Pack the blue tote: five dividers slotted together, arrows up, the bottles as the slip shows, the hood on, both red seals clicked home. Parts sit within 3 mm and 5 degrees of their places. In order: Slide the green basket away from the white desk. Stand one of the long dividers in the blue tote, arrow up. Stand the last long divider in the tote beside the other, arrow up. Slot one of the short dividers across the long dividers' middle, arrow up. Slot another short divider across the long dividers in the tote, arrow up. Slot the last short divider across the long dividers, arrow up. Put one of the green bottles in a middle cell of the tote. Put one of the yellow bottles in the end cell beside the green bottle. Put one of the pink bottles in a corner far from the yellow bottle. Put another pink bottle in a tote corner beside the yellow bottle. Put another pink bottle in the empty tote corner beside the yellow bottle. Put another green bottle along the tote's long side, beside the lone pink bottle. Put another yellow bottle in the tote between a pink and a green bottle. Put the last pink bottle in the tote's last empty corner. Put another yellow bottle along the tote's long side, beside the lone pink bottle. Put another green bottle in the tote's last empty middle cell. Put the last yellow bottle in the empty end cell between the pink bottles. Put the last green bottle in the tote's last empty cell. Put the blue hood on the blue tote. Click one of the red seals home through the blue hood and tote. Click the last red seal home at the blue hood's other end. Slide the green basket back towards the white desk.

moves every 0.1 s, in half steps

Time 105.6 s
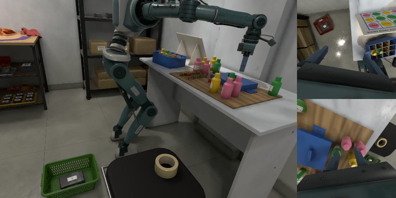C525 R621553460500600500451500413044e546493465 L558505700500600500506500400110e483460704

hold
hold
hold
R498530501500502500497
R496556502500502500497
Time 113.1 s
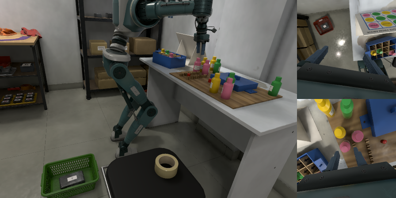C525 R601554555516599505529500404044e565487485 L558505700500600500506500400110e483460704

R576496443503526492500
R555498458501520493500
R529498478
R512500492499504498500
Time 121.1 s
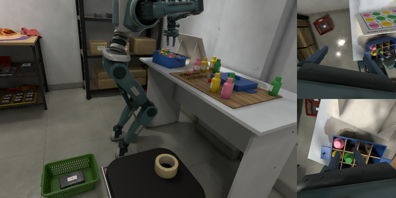C525 R558555626511598517584500446044e575484551 L558505700500600500506500400110e483460704

R535492376496532502500
R535500376495532503500
R534502374496534505500
R536502373496534505500e492488380
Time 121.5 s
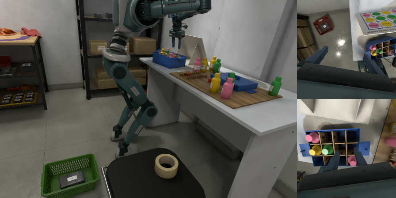C525 R566555600513598512569500428044e578482527 L558505700500600500506500400110e483460704

R536500373495534503500
R534500374495534503500
R534502374497534504500
R534502374497534504500
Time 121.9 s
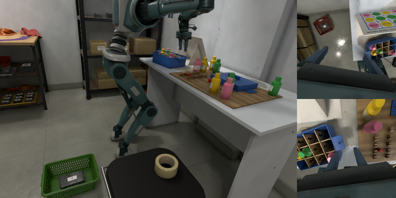C525 R573555574512599508549501413044e573481501 L558505700500600500506500400110e483460704

R534500374496534505500e442510388
R535498376496534505500e434512392
R535500376497532504500e425522397
R534500374497532504500e419526407
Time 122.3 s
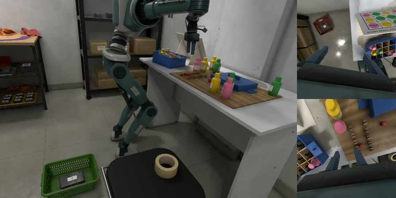C525 R580554548511599504528501404044e559485477 L558505700500600500506500400110e483460704

R534500374497534504500e415526418
R534498377497534504500
R534498377497534504500
R534500374497534504500
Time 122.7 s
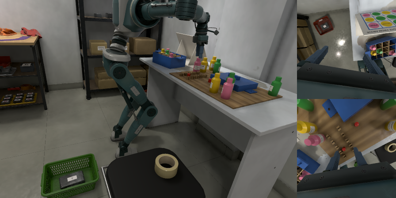C525 R586554525508600501506501400044e542491462 L558505700500600500506500400110e483460704

R534500374497534504500
R534498377499532503500
R534498377499532503500
R534498377500534504500
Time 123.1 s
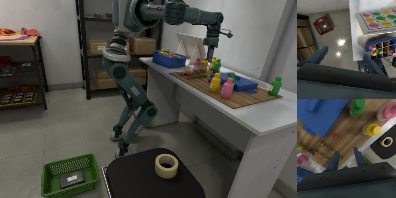C525 R594554496505600499479500402044e529496456 L558505700500600500506500400110e483460704

R534498377500534504500
R534498377499534503500
R534500377499532503500
R535500381500532504500
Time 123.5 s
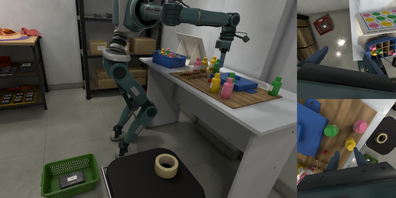C525 R600554471502600500457500410044e526497455 L558505700500600500506500400110e483460704

R534498386502532504500
R529498407501526502500
R521498431500518500500
R514498461497510499500
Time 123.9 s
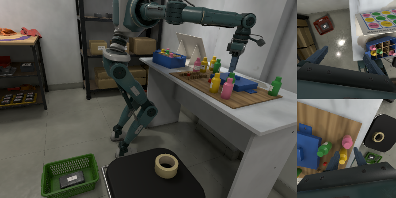C525 R605554453500600501442501419044e530496456 L558505700500600500506500400110e483460704

hold
hold
hold
hold
hold
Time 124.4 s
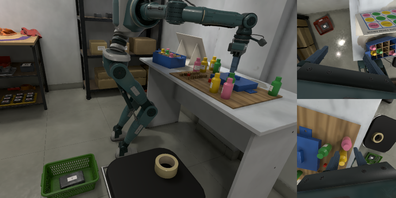C525 R606553452500600500441500419044e531496456 L558505700500600500506500400110e483460704

R501502502
hold
hold
R501500502
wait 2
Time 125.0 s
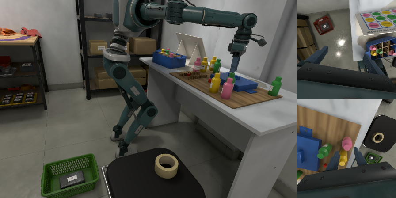C525 R606554452500600500441500419044e531496456 L558505700500600500506500400110e483460704

R498528501501500502497
R494556501501500502497
R494566501
R498556501500500500476
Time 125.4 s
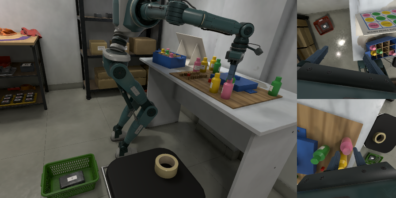C525 R605564453500600500441500419037e532496457 L558505700500600500506500400110e483460704

R500534500
hold
R500502500
hold
hold
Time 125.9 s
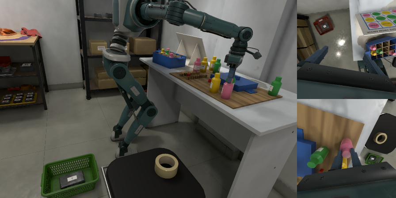C525 R605567453500600500441500419025e532496457 L558505700500600500506500400110e483460704

R500466500
R500426500
R497390508501498497500
R491378518500494500500
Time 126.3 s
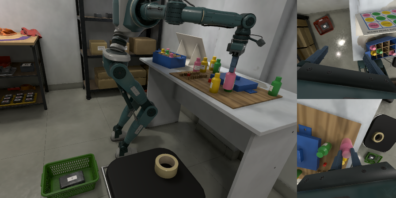C525 R605550454501600500442500418025e530496456 L558505700500600500506500400110e483460704

R481388546500486500500
R467408575500476500500
R457436601500468500500
R451460615501464502500
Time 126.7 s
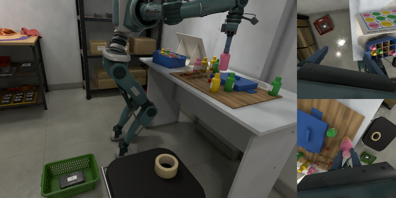C525 R598533470501600500458500409025e527496455 L558505700500600500506500400110e483460704

R448476621501462502500
R447480624501460502500
R447480624501460502500
R447480624501460502500
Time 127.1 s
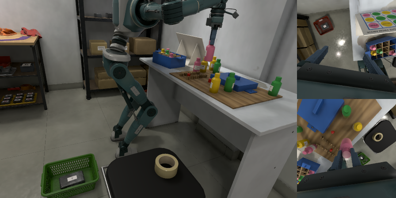C525 R587529495501600500484500401025e527495455 L558505700500600500506500400110e483460704

R447482624501460502500
R447486624501460502500
R448490626501462502500e557470527 Le500500500
R448492626501462502500e566460536
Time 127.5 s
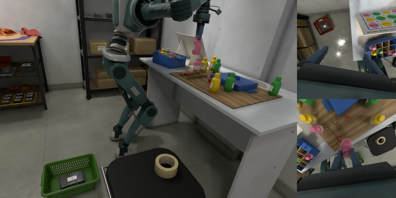C525 R576526521501600499512499401025e536492459 L558505700500600500506500400110e483460704

R447492624501460502500e574456548
R445498625501460502500e579454558
R446502627501460502500e586452575
R446506627501460502500e586452589
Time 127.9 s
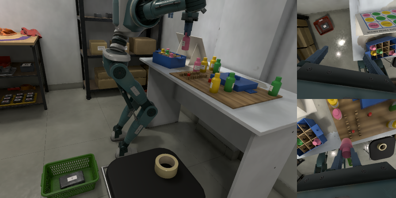C525 R565525546501600499540499408025e552482471 L558505700500600500506500400110e483460704

R445508625501460502500e583456601
R445510625504460503500e576462618
R445514625504460503500e569470631
R445518625501462502500e560474642
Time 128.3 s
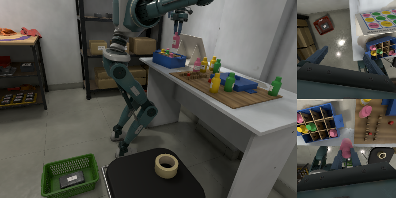C525 R554528572500600500564499423025e568473495 L558505700500600500506500400110e483460704

R445520625501462502500e546480647
R445520625503460501500
R447522624503460501500
R447522624501462502500
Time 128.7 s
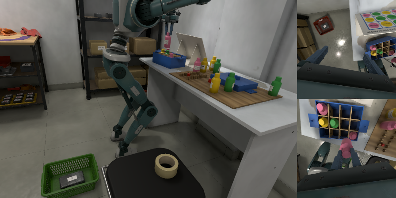C525 R544532597501600500583499444025e575471526 L558505700500600500506500400110e483460704

R447522624501462502500
R448520619503462501500
R456518599503468501500
R466514574501476502500
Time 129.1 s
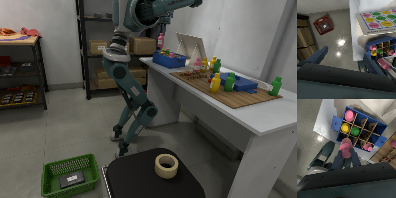C525 R534536619501600500594499465025e572474553 L558505700500600500506500400110e483460704

R481508541
R492502515503496501500
R499500503
hold
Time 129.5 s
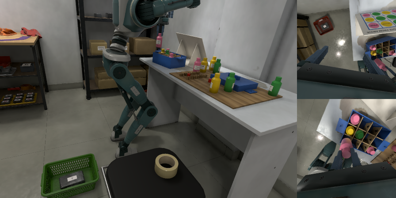C525 R533536622500600501595500468025e570475558 L558505700500600500506500400110e483460704

R498504501
R496526502497500499500
R496548502
R498556501
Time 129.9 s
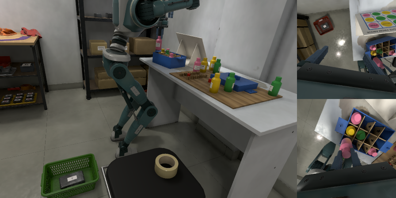C525 R532542623501600499595499469025e570477560 L558505700500600500506500400110e483460704

R498548501
R500536500
R500528500
R500524500
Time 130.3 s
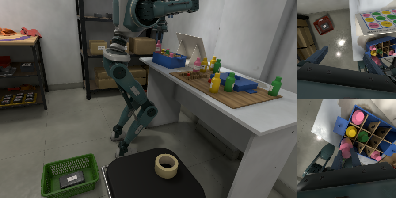C525 R532551623501600499595499469025e570481561 L558505700500600500506500400110e483460704

R499524498
R500522500
R500526500
R500538500
